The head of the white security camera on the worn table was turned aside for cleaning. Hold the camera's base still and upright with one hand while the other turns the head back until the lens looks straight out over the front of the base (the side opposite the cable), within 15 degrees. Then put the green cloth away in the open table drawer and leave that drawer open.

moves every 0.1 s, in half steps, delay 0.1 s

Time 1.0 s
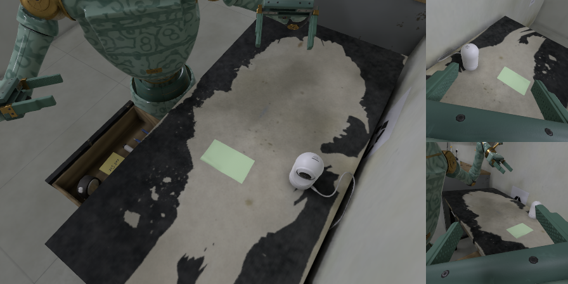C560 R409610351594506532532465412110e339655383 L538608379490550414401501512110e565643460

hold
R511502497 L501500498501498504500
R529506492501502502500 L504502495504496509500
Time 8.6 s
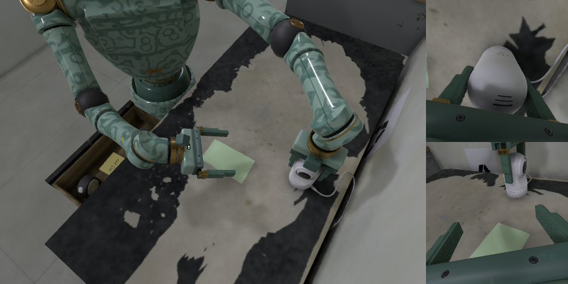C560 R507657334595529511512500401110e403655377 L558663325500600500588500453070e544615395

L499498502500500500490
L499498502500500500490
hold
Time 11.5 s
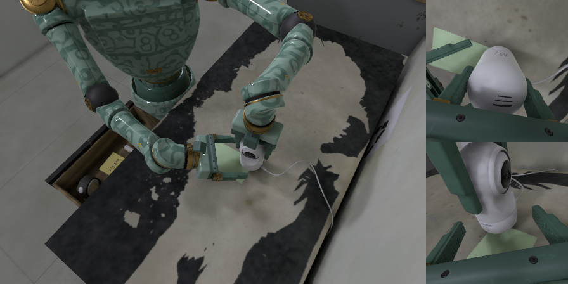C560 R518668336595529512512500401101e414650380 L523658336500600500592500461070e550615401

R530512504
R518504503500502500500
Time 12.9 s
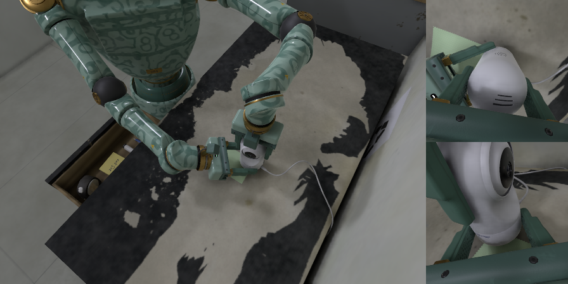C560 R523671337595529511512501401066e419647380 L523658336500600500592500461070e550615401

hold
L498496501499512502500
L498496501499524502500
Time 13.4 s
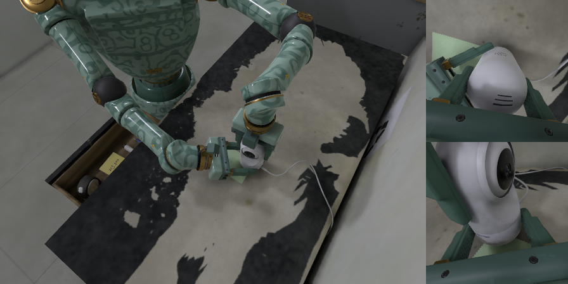C560 R523671337595529511512500401066e419647380 L523658336500600500587500451070e550615401

L498496501499564502500
L499496502499566502500
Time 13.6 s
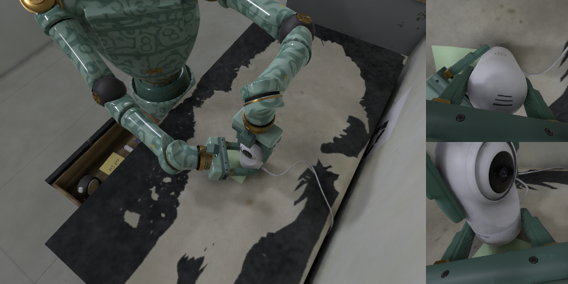C560 R523671337595529511512501401066e419647380 L523658336500600500571500429070e550617401

L499496502499570502500
L499496502500570500500
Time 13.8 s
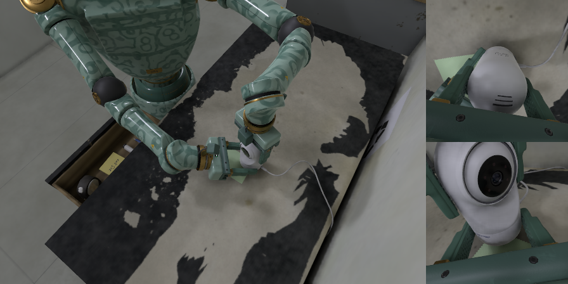C560 R523671337595530511512501401066e419647380 L523658336500600500556500417070e550618401

R499498502498500499500 L499498502500568500500
L499498502500568500500
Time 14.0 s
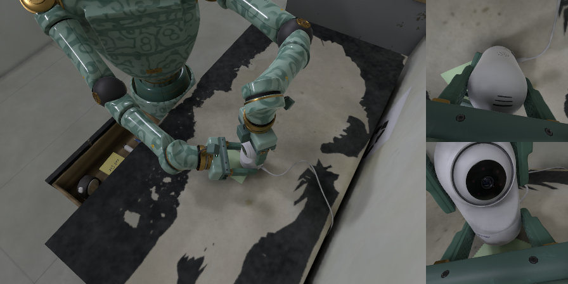C560 R523671337595529511512501401066e419646380 L523658336500600500533500406070e549619401

L498498501500568500500
L498496499500568500500e491520495
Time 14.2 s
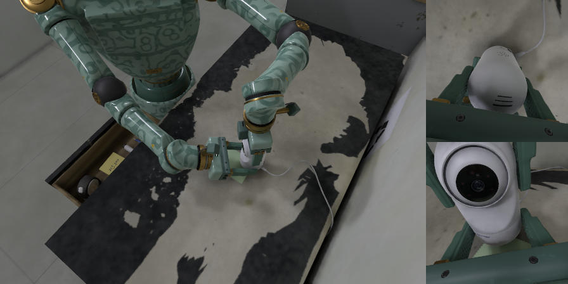C560 R523671337595530511511501401066e419647380 L523658336500600499509499400070e549621401

L498496499500564500500
L500498500500558500500
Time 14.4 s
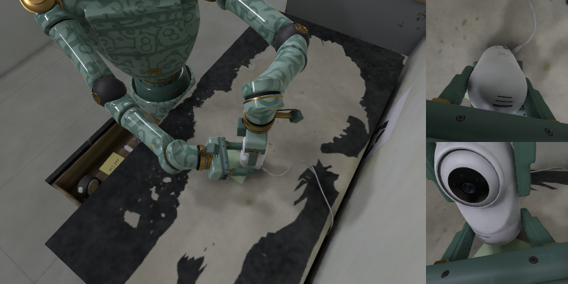C560 R523671336595529511511501401066e419647380 L523658336500600500484500401070e548623400

L500496500499544502500
L500496500499530502500
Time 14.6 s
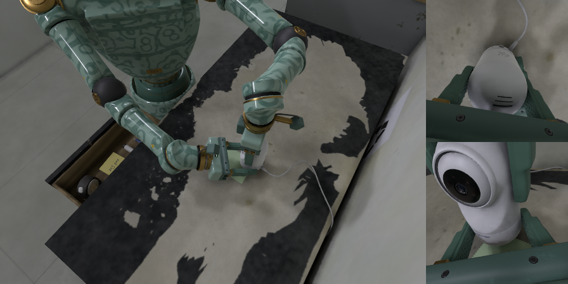C560 R523671336595530511511501401066e418647380 L523658336500600500465500406070e547624400

L500496500500516500500
hold
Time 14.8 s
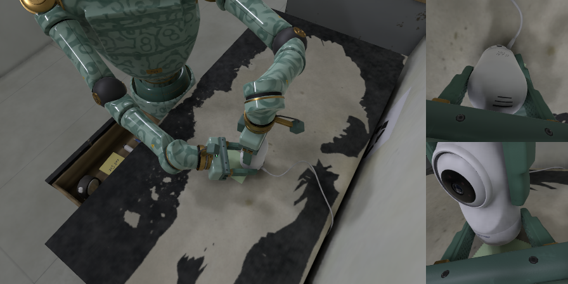C560 R523671336595530511511501401066e419647380 L523658336500600500457500410070e547625400

hold
R499498504498498499531
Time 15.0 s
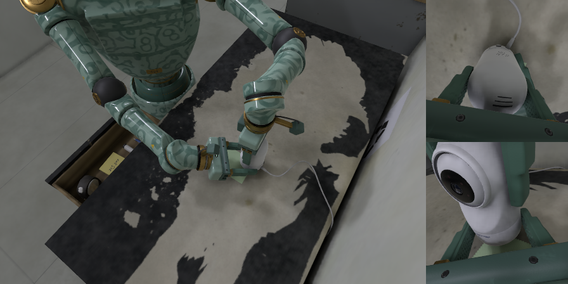C560 R523671336595530511511501401066e419647380 L523658336500600500456500410070e547625400

hold
hold
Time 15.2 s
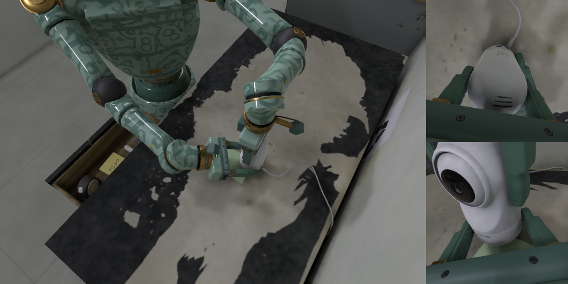C560 R523671337595530511511501401087e419647380 L523658336500600500455500410070e547625400

hold
R498498501
R485492500
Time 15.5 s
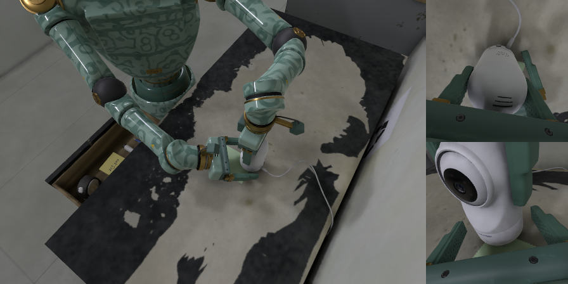C560 R523671337595529511512500401097e419647380 L523658336500600500456500410070e547625400

R471484498
R459478497 L498498501
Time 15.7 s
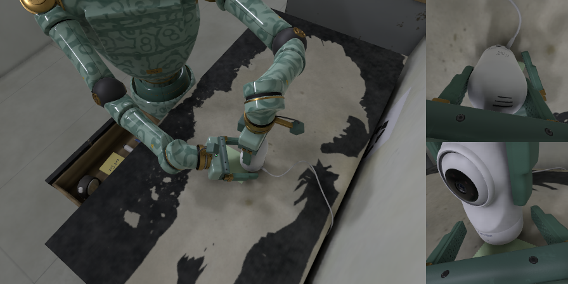C560 R522670337595529511512500401097e417648380 L524658336500600500456500410070e547625400

R451474497 L500498500
R447472497 L514498496
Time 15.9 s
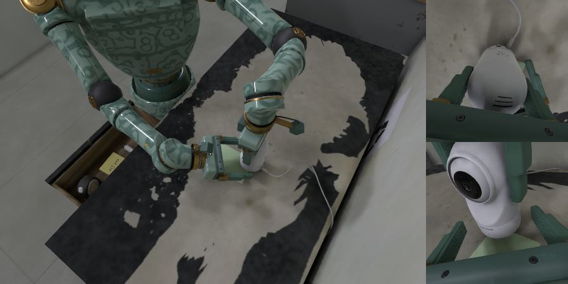C560 R517668336595530511511500401097e410653379 L523658336500600500456500410070e547625400

R447472497 L532496490500502500500
R457478498 L547496486500504500500
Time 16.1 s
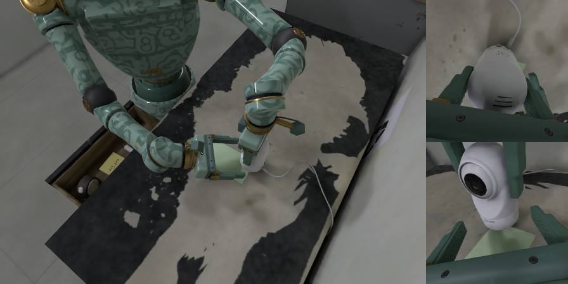C560 R511665335595530511511500401097e405656378 L525658335500600500456500410070e547625400

R469484498 L561498482498504499500e502494501
R485490500 L567498477498506499500e499492498
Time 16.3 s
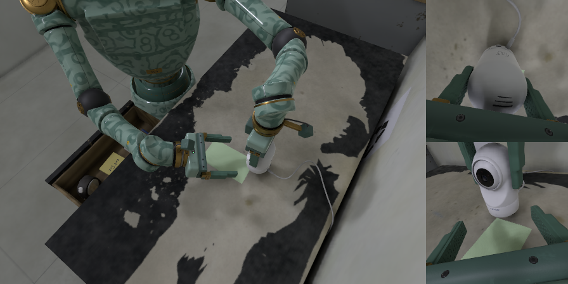C560 R508663335595530511511500401097e403657378 L529658334499600500455500411070e547625400

L571496476498506499500
L571498476499506498500
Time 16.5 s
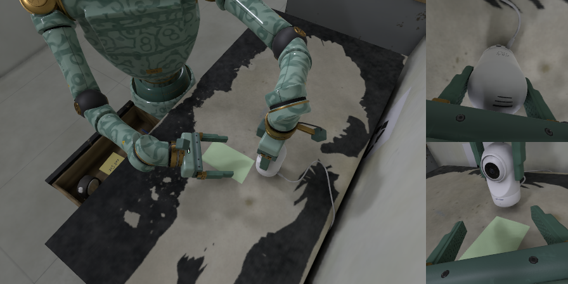C560 R506662335595529511511500401097e401657378 L538658331499600500452500412070e546624399

L571498476499504498500
R499498502 L567498477499504498500
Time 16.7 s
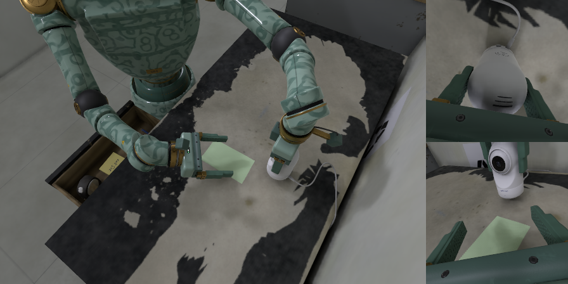C560 R506662335595529511511500401097e401657378 L544658329499600500451500413070e546624398

L562500480499504498500
L546508486499504498500
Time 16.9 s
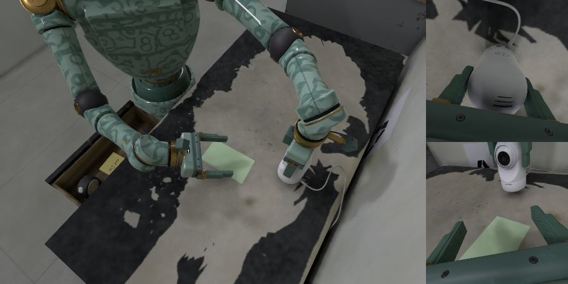C560 R506662335595529511512500401097e401657378 L553658326499600500449500414070e542621395

L527518491
L514520496498502499500
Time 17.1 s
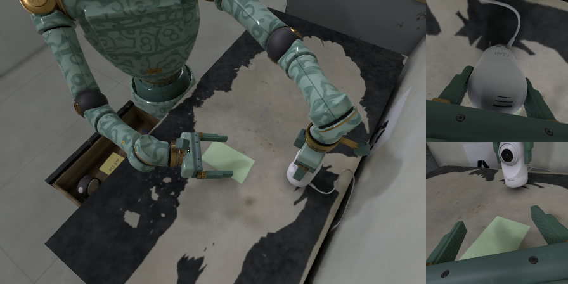C560 R506662335595529511512500401097e401657378 L556659325499600500448500414070e542620394

L504518499
L500510500
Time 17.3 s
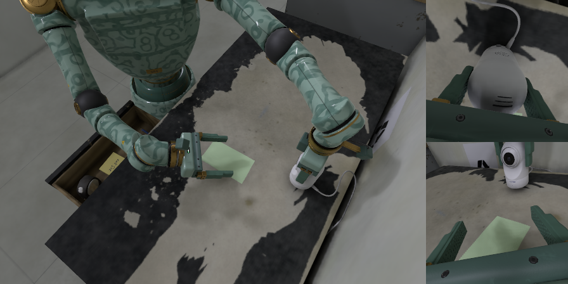C560 R506662335595529511512500401097e401657378 L558662325499600500448499415070e541621394

hold
hold
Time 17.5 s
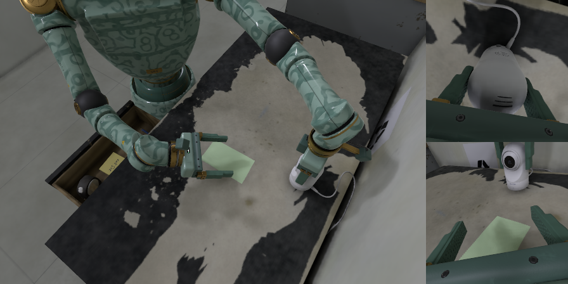C560 R506662335595529511512500401097e401657378 L558663325500600499448499415070e541622394

hold
L499498502500500500518
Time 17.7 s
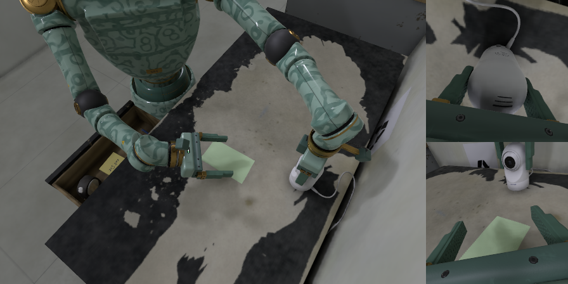C560 R506662335595529511512500401097e401657378 L558663325500600499448499415070e541622394

hold
hold
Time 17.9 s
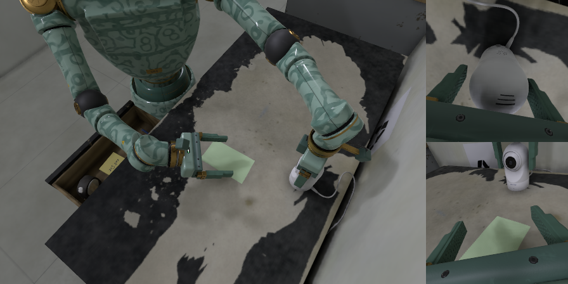C560 R506662335595529511512500401097e401657378 L558663325500600499448499415088e541622394

hold
R499492502501502502500 L499490502
R499480502500504508500 L499472502
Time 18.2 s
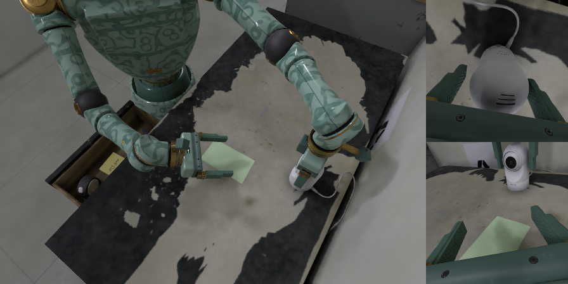C560 R506662335595529511512500401097e401657378 L558663325500600499448499415088e541622394

R499464504500508515500 L499446502
R500448506502510523500 L499426502
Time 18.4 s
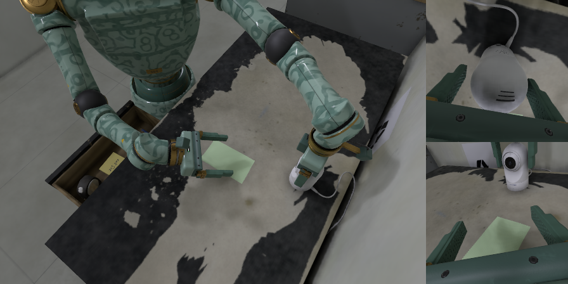C560 R506661335594532510510501401097e401656377 L558661325499600499448499415088e541620394

R500440508503514528500 L501416511497500497503
R500438508501516532500 L501416527490500493500
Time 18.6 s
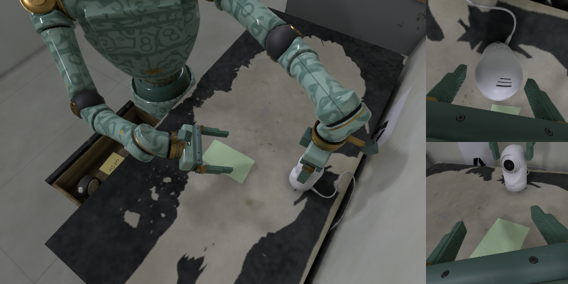C560 R506656335592539507506502400097e400654374 L558654325499600499448499415088e541617393

R499446510503516532495 L503428547478500490507e578502570
R499458510503514532500 L504450566472500488500e595510599
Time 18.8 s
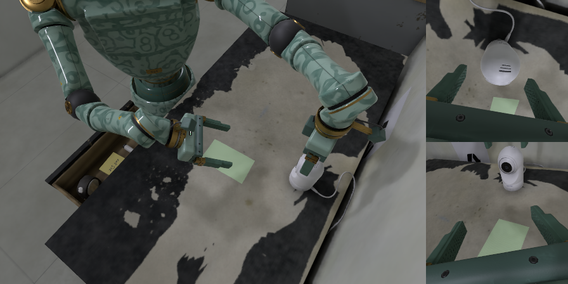C560 R506649336587549502500503400097e400648371 L558645327502600496448497415088e545615396

R499480510503514532491 L502464575470500487505
R499500510503516532500e513438477 L498470572470500487500
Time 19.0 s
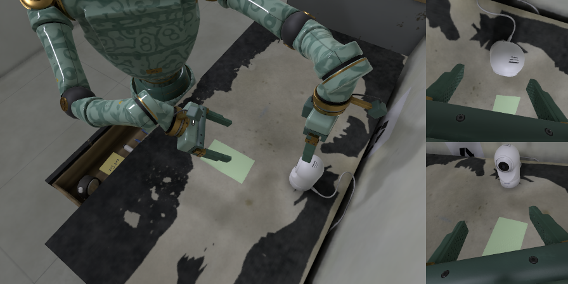C560 R506644337579561497493504400085e403639366 L559638335509598483447490416099e559617411

R497520510501516532489e510438480 L498474560476500491500
R495536509501516534500e514448487 L500480546483500493500
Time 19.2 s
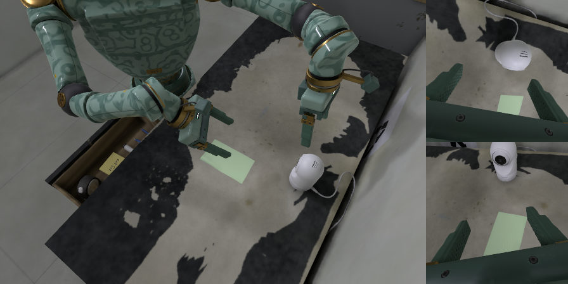C560 R506645338571570493487504401074e403632364 L558635342514595472446483417099e564618420

R495548509503514532490e520458495 L501488525490500497500
R496550507502514530500e523462498 L501496511496500499500
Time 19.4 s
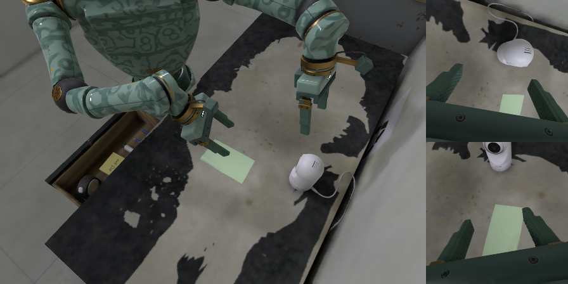C560 R505648339564576491482503402074e404630364 L558633345516593467446480418099e565618423

R496540507502512523496e521466500
R498528506501508517500e518476501
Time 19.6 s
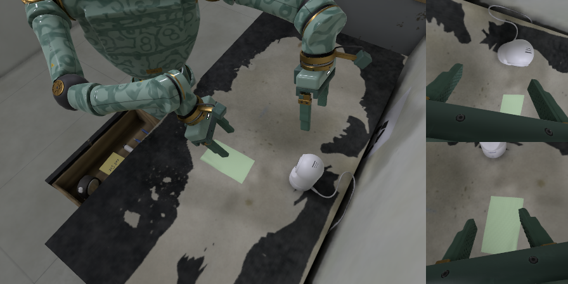C560 R505654339555583488477502403064e406626363 L558633346516592466446479418099e566618425

R498516501501504511500e512484501
hold
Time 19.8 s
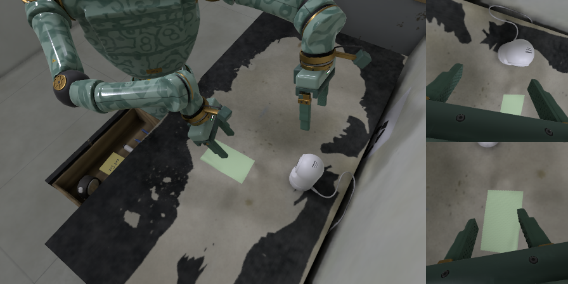C560 R505658340548587487473500404060e409623364 L558633347516593466446479418099e566618425

hold
hold
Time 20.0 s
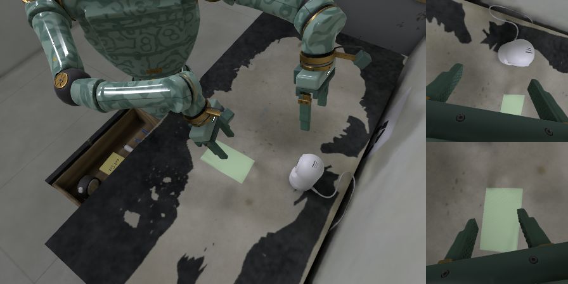C560 R505658340547587487473500404060e409622364 L558633347516593466446479418099e566618425

R499498502
R499508502
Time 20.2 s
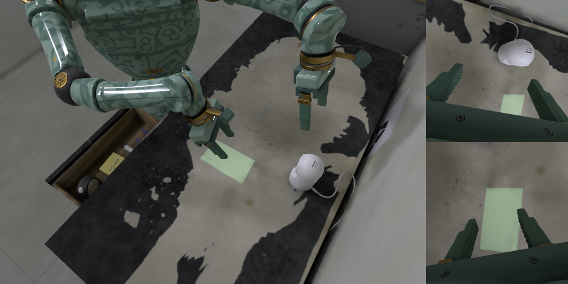C560 R505658340547587487473500404060e409622364 L558633347516593466446479418099e566618425

R498526501
R498546501
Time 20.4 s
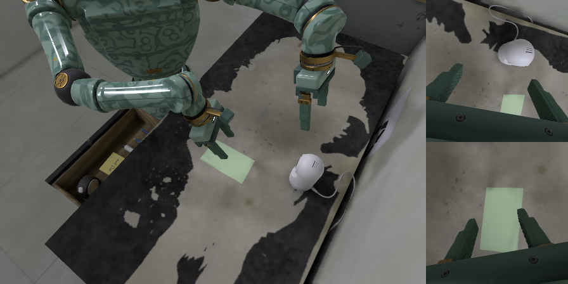C560 R505660340547587487473500404060e409623364 L558633347516593466446479418099e566618425

R496566501
R496568501498500499500
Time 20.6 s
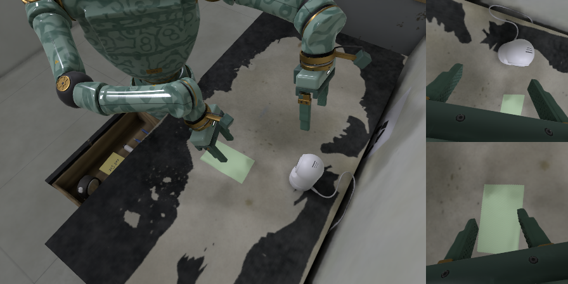C560 R504667340547587487473500404060e408628365 L558633347516593466446479418099e566618425

R496558501
R498542501
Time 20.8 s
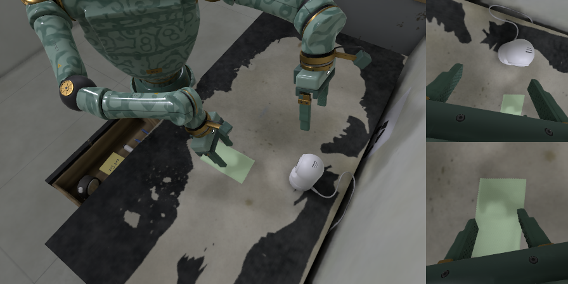C560 R504673340547587487473500404060e408630365 L558633347516593466446479418099e566618425

R499532502
R499518502
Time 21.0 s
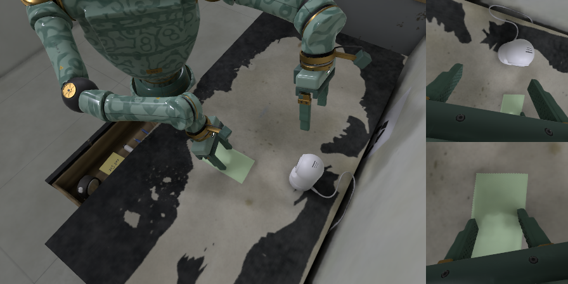C560 R504677340547587487473500404060e408633366 L558633347516593466446479418099e566618425

R499508502
hold
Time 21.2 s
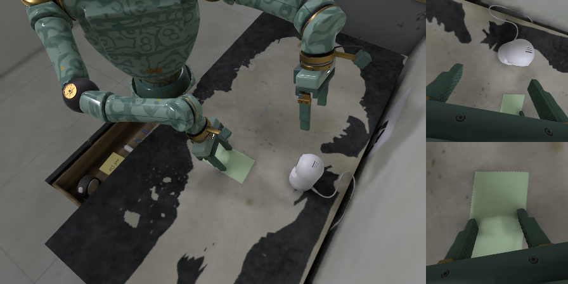C560 R504678340548587486473500404060e408634366 L558633347516593466446479418099e566618425

hold
R500506500499500502490
R502506501499500502490
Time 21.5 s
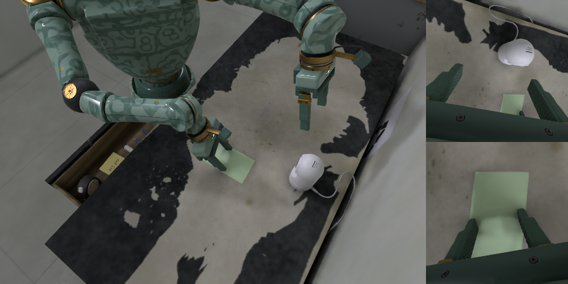C560 R504678340548587487473500404060e408634366 L558633347516593466446479418099e566618425

R502506499499500502490
R502506499499500502490
